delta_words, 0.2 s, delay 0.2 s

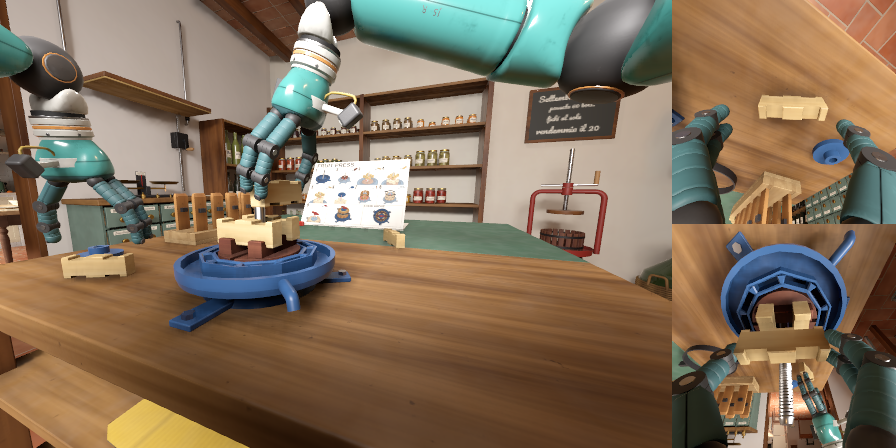R -81 -6 360, -34 93 14, -37 1 -93, 91, tips 0 -56 146, 12 51 147, -12 51 147. L -392 73 400, -2 98 19, -100 0 -9, 118, tips 0 68 145, 12 -67 147, -12 -67 147. Base. Head -14 8. Camera 149, 0 14 99, 100 0 0

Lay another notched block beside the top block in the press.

R right 1 up 1 tipaway 0 close 15t500518500i500485500m500485500 L left 11 down 5 away 5 tipaway 1 ccw 1 open 1t500500500i500500500m500499500 B500500500
